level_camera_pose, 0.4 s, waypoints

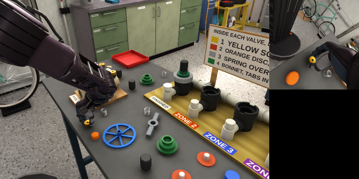R -184 456 529, 0 100 0, -80 0 60, 17, tips 12 22 104, 19 52 106, 5 52 105, -9 35 47, -18 35 43. Base. Camera 471, -2 53 85, 100 5 0
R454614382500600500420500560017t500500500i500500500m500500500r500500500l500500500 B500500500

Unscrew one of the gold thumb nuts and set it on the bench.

R454614382500600500420499560017t500499500i500501500m500501500r500499500l501499501
